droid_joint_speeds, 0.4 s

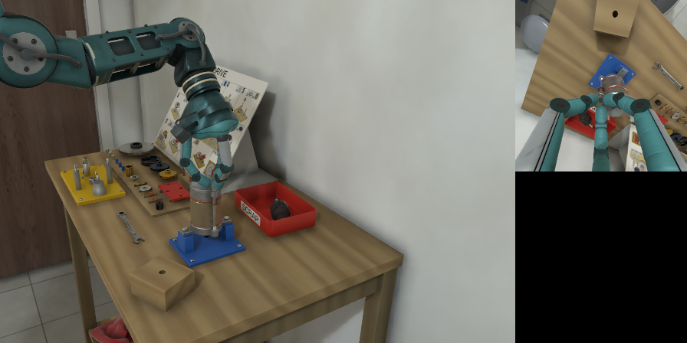R joints -8 31 64 -40 -95 -86, 565 -5 160, 7 1 -100, -2 100 1, 9, tips 0 -13 152, 11 6 151, -11 6 151. Torso joints 839. Base. Camera 187 -659 494, 54 75 -39, 81 -58 2

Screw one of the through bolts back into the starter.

[0.15, -0.43, 0.70, 0.66, 1.07, -2.12, 0.90, 0.000, -0.003, 0.001, 0.006, 0.004, 0.003, -0.005, 0.003, 0.004, 0.000, 0.000, 0.000, 0.000]
